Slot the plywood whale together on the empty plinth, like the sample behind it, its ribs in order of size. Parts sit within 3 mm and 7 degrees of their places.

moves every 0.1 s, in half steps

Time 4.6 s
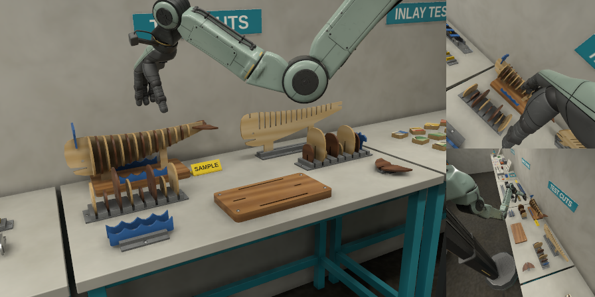C519 R450553511500600500443500582115t519487648i527625649m505626650r484626645e546537478

hold
B500500499
B500500495
B501500489
B502500484
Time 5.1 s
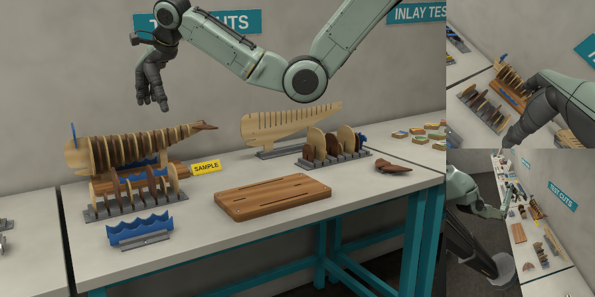C519 R451553514500600500444500583115t519487648i527625649m505626650r484626645e546537479

B502500479
R500500503 B502500475
R501500502 B502500470
B503500466
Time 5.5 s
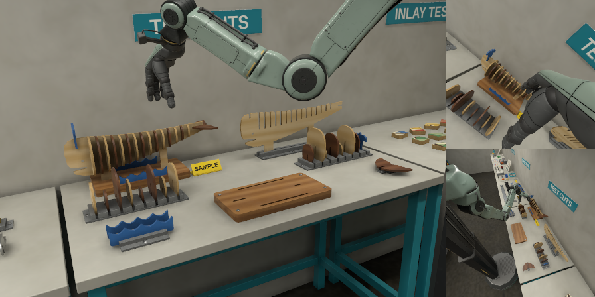C519 R455553527500600500450500587115t519487648i527625649m505626650r484626645e548537485

R501500502 B504500461
B504500457
B504500453
B504500450
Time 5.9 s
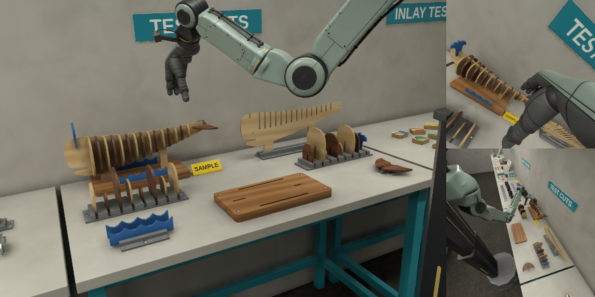C519 R466553550500600500462500593115t519487648i527625649m505626650r484626645e552537496

R503498500 B504500446
B505500443
B506500440
B506500438
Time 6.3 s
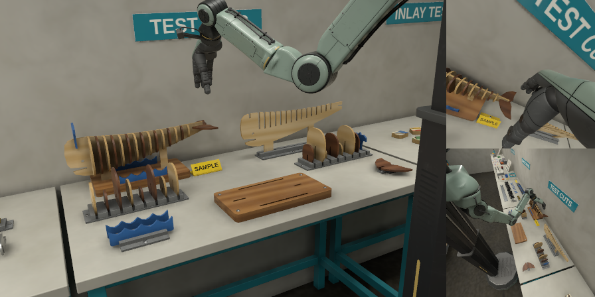C519 R484553577500600500479500598115t519487648i527625649m505626650r484626645e559537509

B505500436
B505500434
B506500433
B506500432
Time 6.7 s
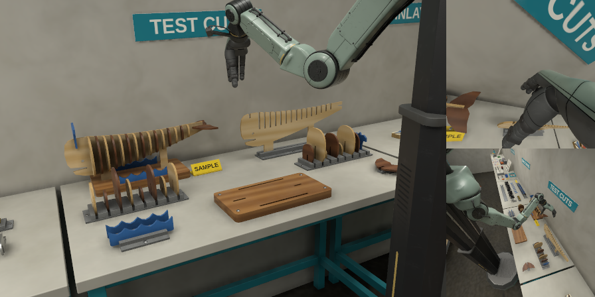C519 R511553603500600500499500600115t519487648i527625649m505626650r484626645e571537522

B506500431
B506500430
B507500430
B506500431
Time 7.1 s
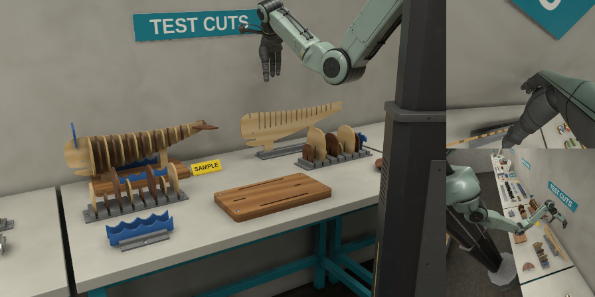C519 R545553625500600500520500598115t519487648i527625649m505626650r484626645e586537533

B506500432
B506500433
B506500435
B506500436
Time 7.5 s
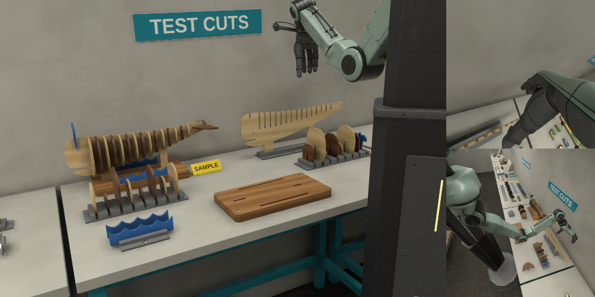C519 R581553639500600500540500592115t519487648i527625649m505626650r484626645e602537540

B505500439
B505500441
B505500445
B505500448
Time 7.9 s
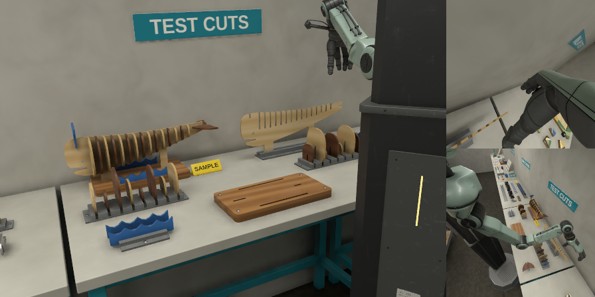C519 R615553645500600500556500583115t519487648i527625649m505626650r484626645e617537543

B505500451
B504500455
B504500459
B503500463
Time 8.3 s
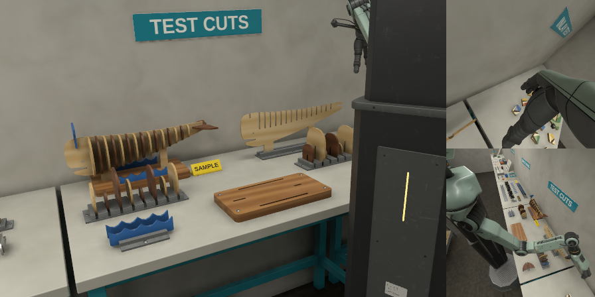C519 R641553645500600500567500574115t519487648i527625649m505626650r484626645e629537544

R497500500 B503500467
B503500472
B502500478
B501500482
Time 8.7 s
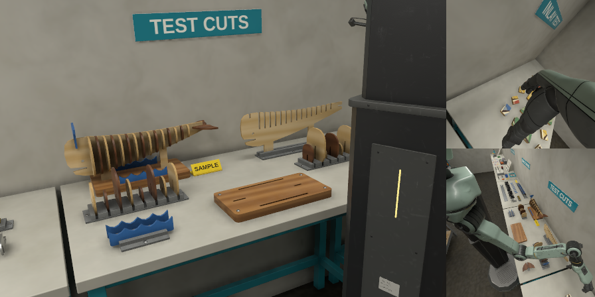C519 R657553643500600500574500568115t519487648i527625649m505626650r484626645e636537544

R497498500 B501500487
B501500492
hold
B498500504
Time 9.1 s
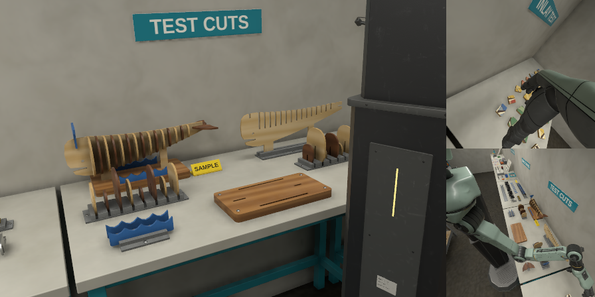C519 R662553642500600500576500565115t519487648i527625649m505626650r484626645e639537544

B493500512
B487500521
R495498497 B482499529
B477499536
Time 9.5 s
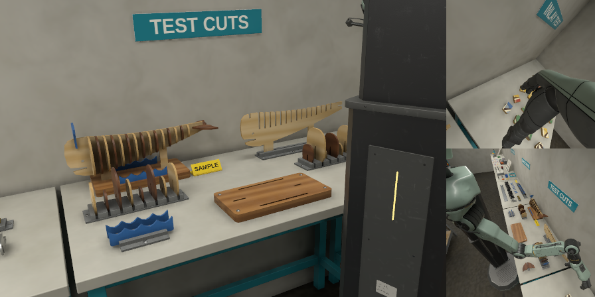C519 R649553641500600500572500569115t519487648i527625649m505626650r484626645e631537541

B472499541
R497500500 B468499547
B465498553
B462498558
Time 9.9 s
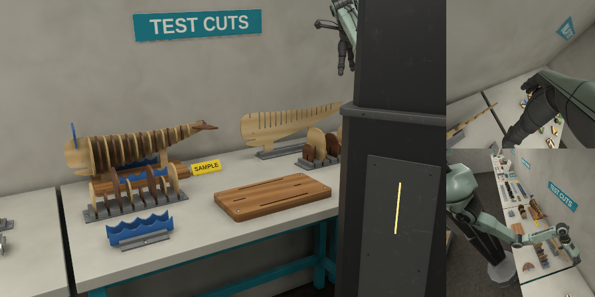C519 R614553634500600500561500579115t519487648i527625649m505626650r484626645e610537532

R497498497 B460497560
B458497563
B456497564
B455497564
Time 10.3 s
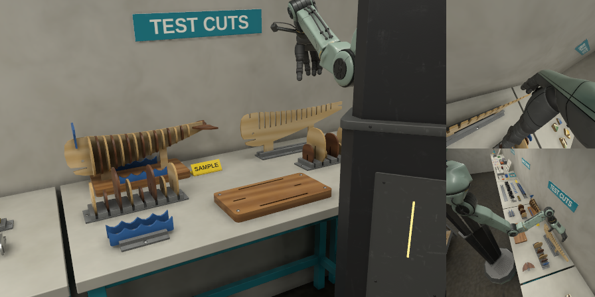C519 R569553616500600500545500589115t519487648i527625649m505626650r484626645e585537515

B455497565
B456497564
B458497562
B460497559
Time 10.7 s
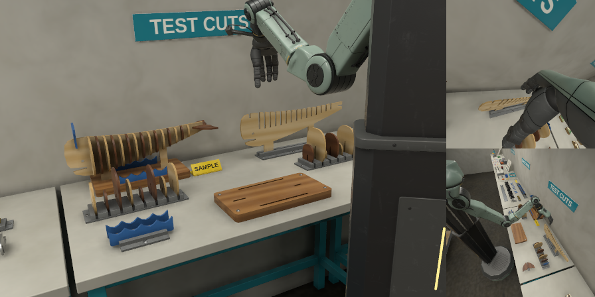C519 R527553588500600500526500597115t519487648i527625649m505626650r484626645e563537493

B462497554
B465498549
B468498544
B473498540
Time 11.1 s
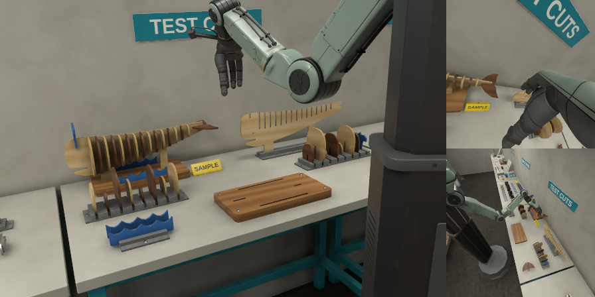C519 R498553560500600500510500599115t519487648i527625649m505626650r484626645e549537472

R503500503 B477498533
B482499524
B487499517
R504500505 B492499512
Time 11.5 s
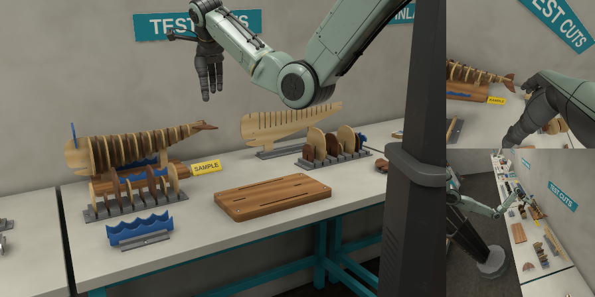C519 R485553543500600500502500600115t519487648i527625649m505626650r484626645e543537460

hold
hold
hold
hold
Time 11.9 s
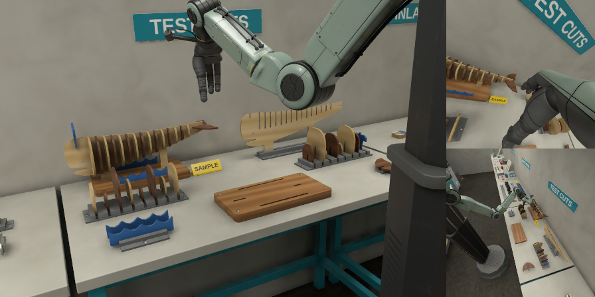C519 R485553543500600500501500600115t519487648i527625649m505626650r484626645e543537459

hold
hold
hold
hold
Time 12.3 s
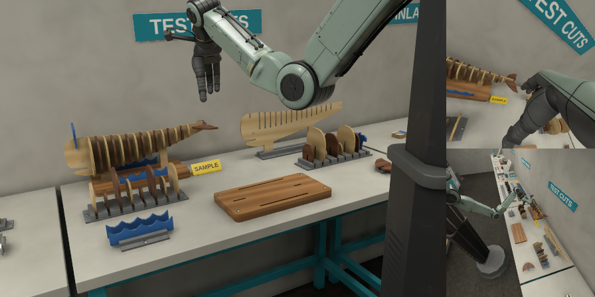C519 R484553542500600500501500600115t519487648i527625649m505626650r484626645e542537459

B500500500
R500504500
R500514500e500516500
R502530499e500532500
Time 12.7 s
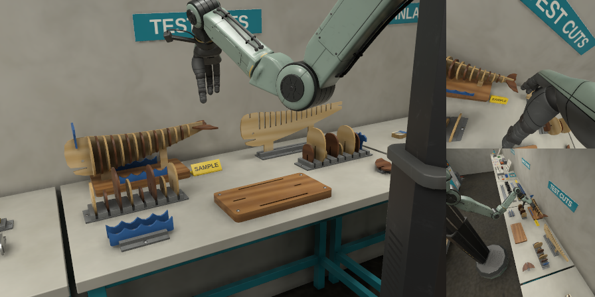C519 R484554542500600500501500600115t519487648i527625649m505626650r484626645e542538459

R500542500e502542499
R498550501e503544497
R500550500e503544497
R502542499e502542499
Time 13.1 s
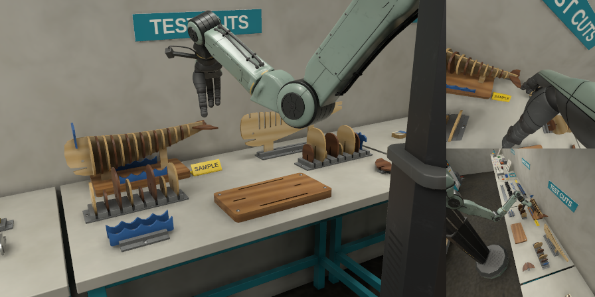C519 R484565542500600500501500600115t519487648i527625649m505626650r484626645e543548459

R500540500e500540500
R500538500e500540500
R500538500e500540500
R500536500e498540501
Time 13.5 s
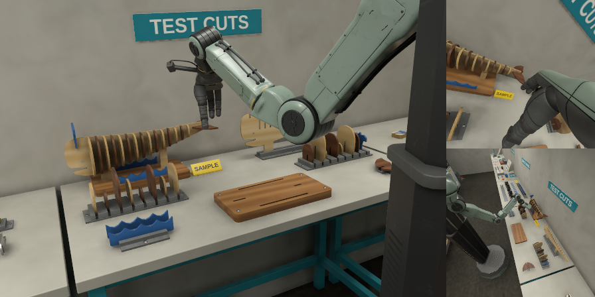C519 R484574542500600500501500600115t519487648i527625649m505626650r484626645e543557459

R500540500e500540500
R500536500e498538501
R500524500e497534503
hold
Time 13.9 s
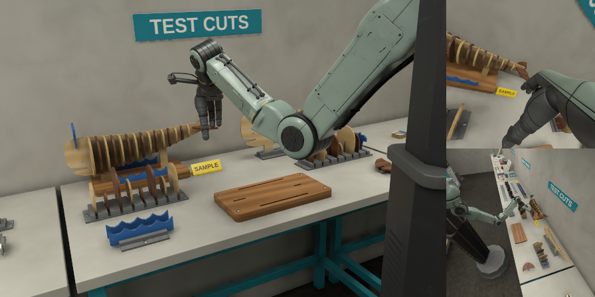C519 R484581542500600500501500600115t519487648i527625649m505626650r484626645e542565459

hold
R502500499
hold
hold
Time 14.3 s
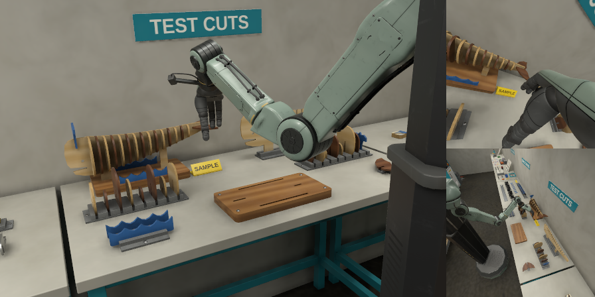C519 R484581542500600500501500600115t519487648i527625649m505626650r484626645e542565459

hold
Rr500498500
Ri502500500m501500500r500477500
Ri503500500m502500500r501439484
Rm503500500r502428448
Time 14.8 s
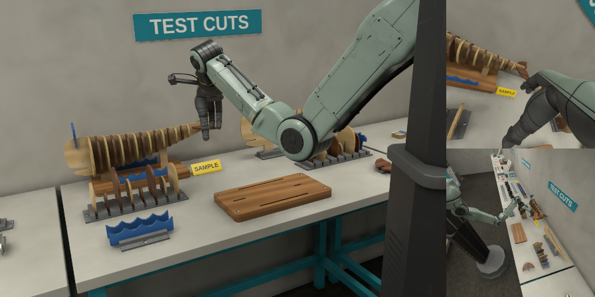C519 R484581542500600500501500600115t519487648i530625649m507626650r484578637e542565459

Rr502453438
Rr502486455
Rr501498486
Rr501500495
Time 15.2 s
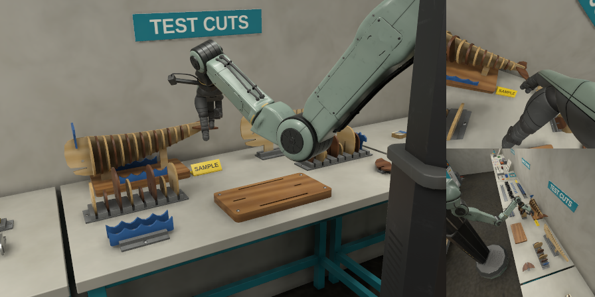C519 R484582542500600500501500600115t519487647i530625649m508626650r487548582e542565459

R497500497t500502501i500496501m500498500
R487496482t500505501i500492501m500495500
R474492459500498500500t500508501i501490500m500492500
R459496435500494500500t500510501i501490500m500490500
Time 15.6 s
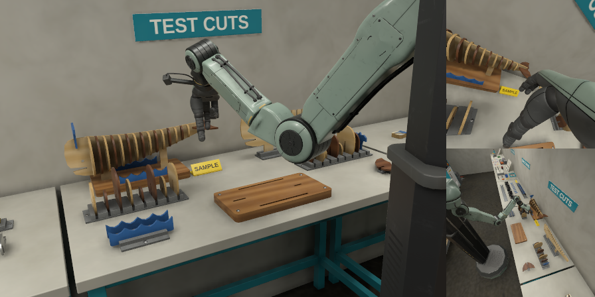C519 R480581536500600500500500600105t519493648i531615650m508619650r487548580e541566457

R448506419500490500500t500510501i500490500m500489500
R444516414500486500500i500490500m500489500
R442524413500484500500t500504499i500490500m500489500
R444530414500482500500t500503498i500490500m500489500
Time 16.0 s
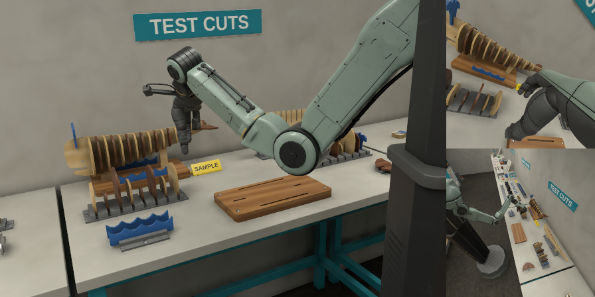C519 R467585517500600501489499599082t520502649i531602650m508605650r487548580e539569448

R444534414498480501500t500506499i500489500m500489500
R444538414497480500500t500509499i500489500m500490500
R445540416498480501500t500510500i500489500m500490500
R446542417498480501500t500510500i500489500m500489500
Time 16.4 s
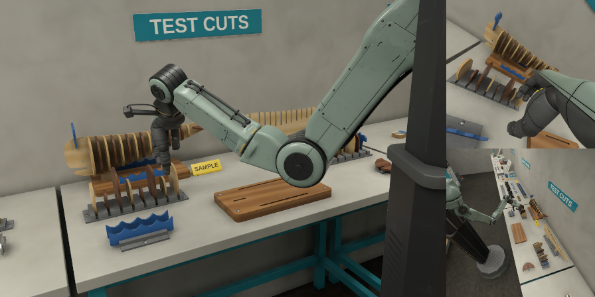C519 R455593498500600500474500596058t520513649i531588650m508591650r487548580e538571439

R448544419500480500500t500511500i500489500m500489500
R447550422500482500500t500511500i500494500m500489500
R450556425498484501500t500511500i500495500m500495500
R460556437498488501500t500511500i500497500m500495500
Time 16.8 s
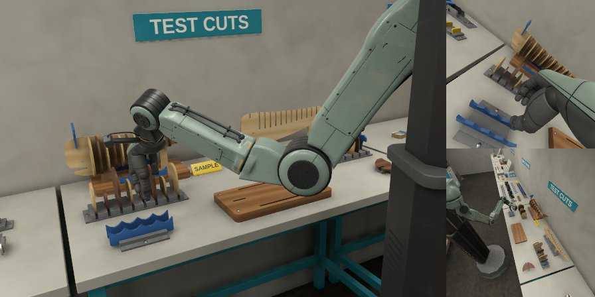C519 R443605481501600500461500592034t520526649i531579650m508580650r487548580e538572431

R470552452498492501500t500511500i500497500m500497500
R483540473498494501500t500505499i500496499m500495499r500500499
R493528488t499500500i500499500m500499500r499500500
R497518497t500501500
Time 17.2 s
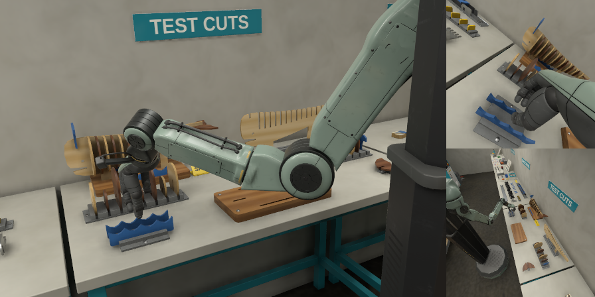C519 R440613475501600500458501591024t520533648i531576650m508576650r486548579e538573429

R500508500t500504500i500499500m500499500
R500504500t501512497i499495498m500494498r500500497
Rt500501500i500501500m500501500r501500500
Rm500502501
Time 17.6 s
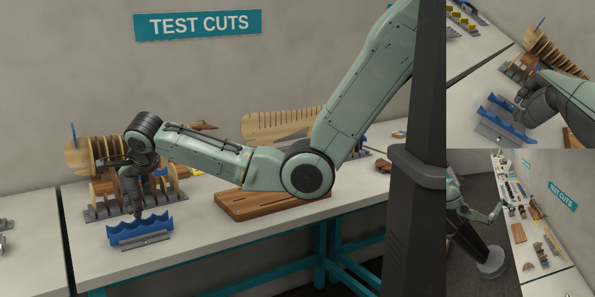C519 R440614475500600500458501591017t520539648i530574649m508575649r487548578e538573429

Rr500500502
R501502502t500499500i500499500m500499500
R501522502t500504500i500495500m500495500
R500540500m500495500
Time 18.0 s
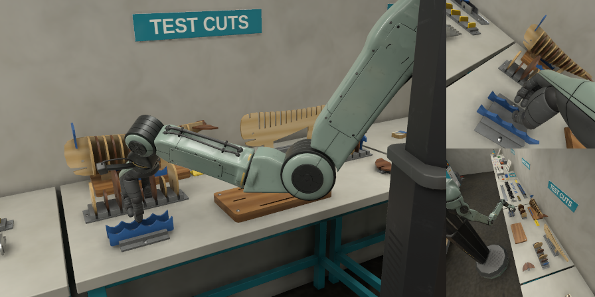C519 R440617475500600499458501591016t520538648i531573650m508573650r486548580e538573429

R500536500t500504500i500495500m500495500
R500522500t500503500i500495500m500494500
R503510500t500503500i500495500m500495500
Rt500503500i500495500m500494500
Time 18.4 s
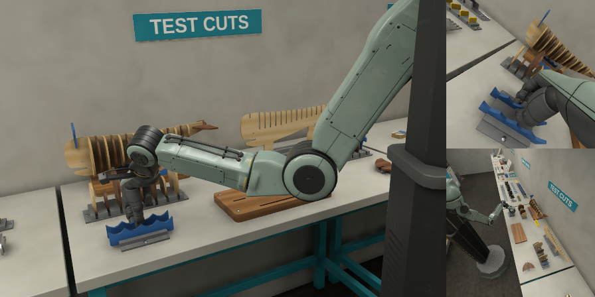C519 R440622475500600500458501591006t520542648i531567650m508567650r486548580e539574428

R500500500t499504501i500494500m500494500
Rm500499500
Rt500505498i499498499m500497498r500500499
Rt502512495i498495497m499494496r500500496
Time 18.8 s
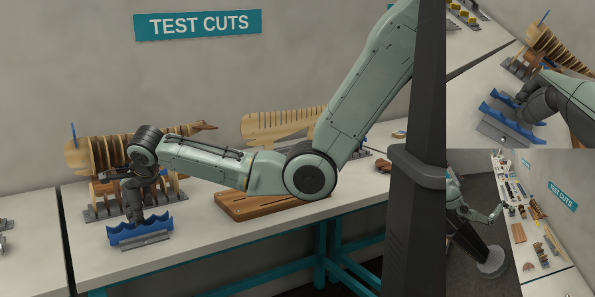C519 R440622475500600500458500591003t519543649i531565650m508565650r486548579e539574428

Rt502518493i498492496m499491495
Rt502516494r500500496
Rt502517494i498491497m499491496r500500497
Rr500500497
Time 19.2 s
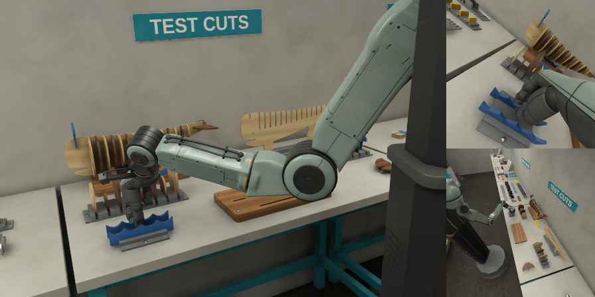C519 R440622475500600500458500591001t520545648i531565650m508565650r486549574e539574428

R502498499r500501497
R502494499
R502490499r500501497
R502484499
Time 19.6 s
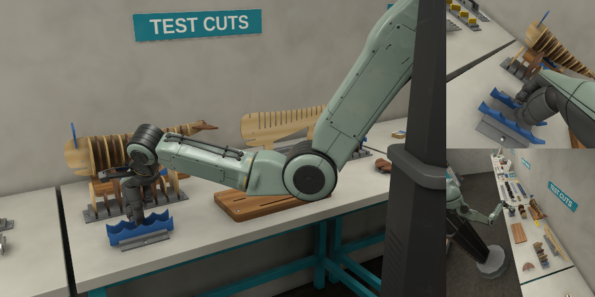C519 R440620475500600500458500591001t519545648i530564650m508565650r486550571e539574428

R504480502r500501497
R523478515
R544476531
R567476546496500498500r500501499
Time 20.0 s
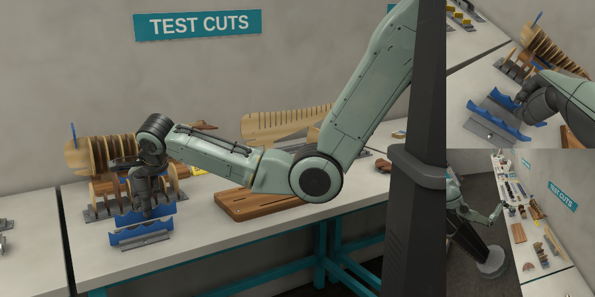C519 R446615480500600499458501591001t519545648i530564650m508564650r486551568e542575429

R582478557493500498500
R585482562492500496500
R588486562493500495500
R588488562492500494500
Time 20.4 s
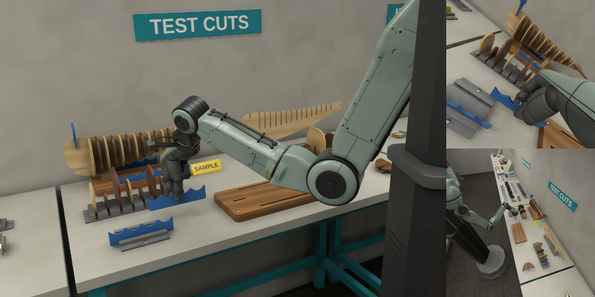C519 R466612493502600494458507590001t519545648i530564650m508564650r486551568e553579433

R585490562491500495500
R587494563489500493500
R588496562489502493500
R588498562491502495500
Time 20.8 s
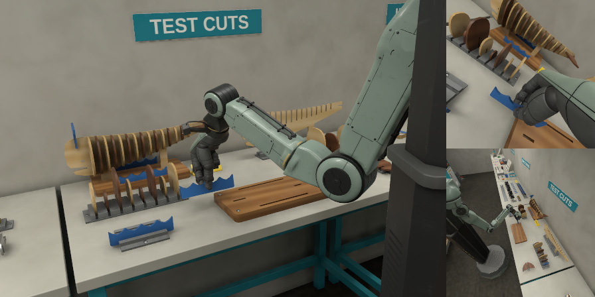C519 R486610506506599485459516590001t519545648i530564650m508564650r486551568e560580438

R587500563491500495500
R588500562489500493500
R588500562492500494500
R588506562492500494500
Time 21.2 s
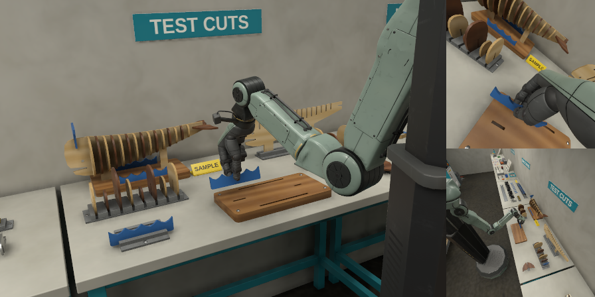C519 R506610520510597478459524588001t519545648i530564650m508564650r486551568e565580444

R585508562493500495500
R576512554495500497500
R563516544496500498500
R542516528497500497500
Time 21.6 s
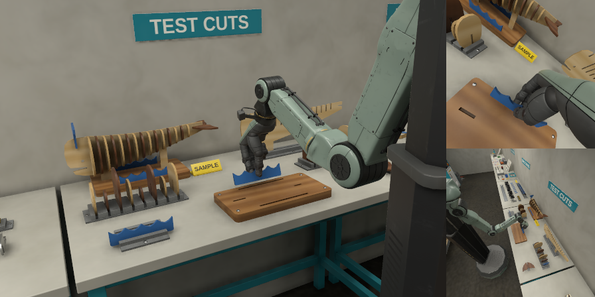C519 R522613531511596473460529587001t519545648i530564650m508564650r486551568e569579450

R523514515
R509512508
R503508503
R500504500
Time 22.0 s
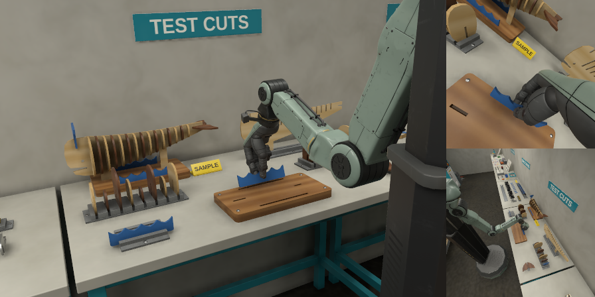C519 R524616532512596473460529587001t519545648i530564650m508564650r486551568e570579450

hold
hold
R498504501504498502500
R498510501507496505500
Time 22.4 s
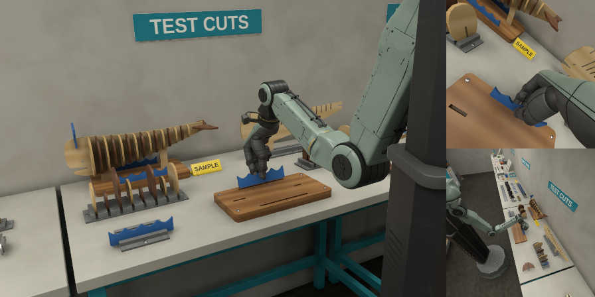C519 R523617532512596475459527587001t519545648i530564650m508564650r486551568e570579449

R500510500
R498508501
R495506507
R495506509501500502500
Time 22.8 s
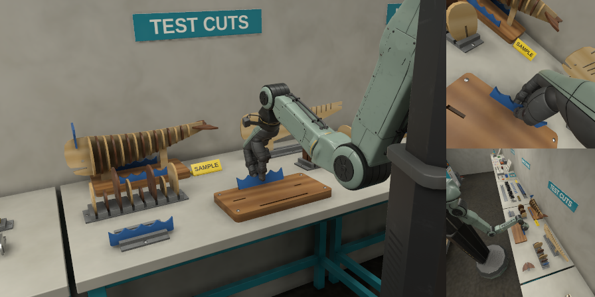C519 R523618533511597477458526587001t519545648i530564650m508564650r486551568e571580449

R500506503512500505500
R502502493523500512500
R505502488527500514500
R507504486529500512500
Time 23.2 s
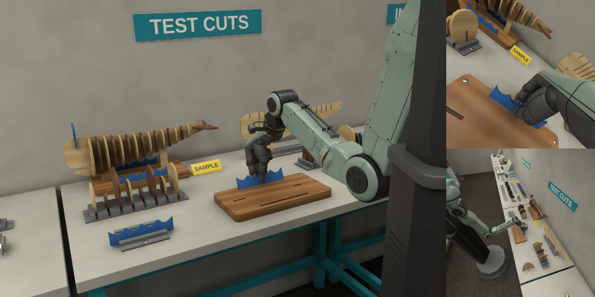C519 R523618533503600493456508590000t519545648i530565650m508565650r486551568e575583440

R505506488525500511500
R505508491515500508500t502515495i498490496
R505508493507500505500
R503508495
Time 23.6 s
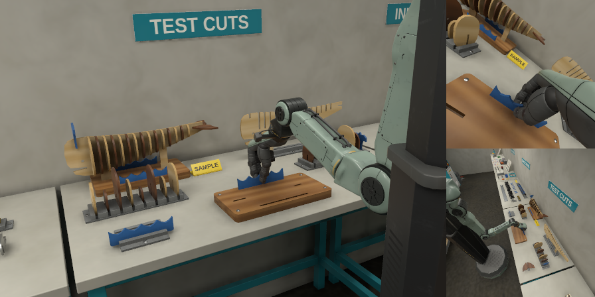C519 R524618531498600503456496590000t520545648i531565650m508565650r486551568e580585431

hold
hold
hold
R502508499
R502512499
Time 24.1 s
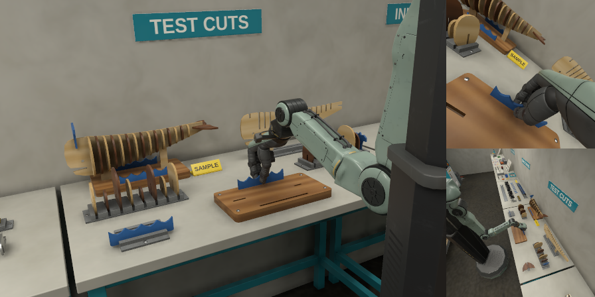C519 R524619531498600503456496590000t519545648i530565650m508564650r486551568e580585430

R502514499
R502516499
R502516499
hold
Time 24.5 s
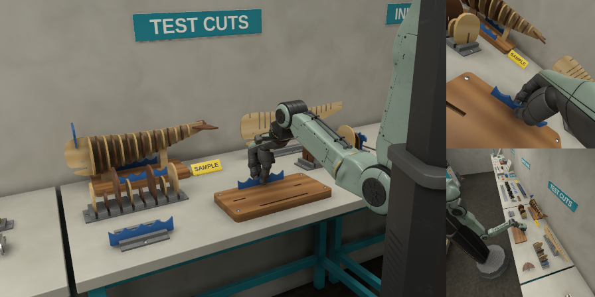C519 R524620531497600503456496590000t519545648i530564650m508564650r486551568e580585430

hold
R502514499
R502518499
hold
R502520499
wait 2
R502518499t501508498i499496499m500495498
R502516499t500499500i500499500m500499500
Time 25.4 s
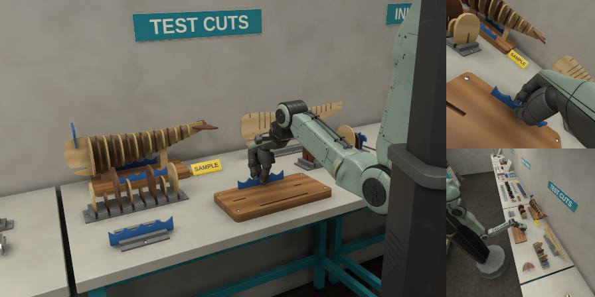C519 R524620531497600503456496590001t519545648i530565650m508564650r486551568e580585430

R502514499i500501500m500501500
R502512499t500499500
R502504499t500499500i500501499m500501499
R497494497t500498501i500501500m500501500
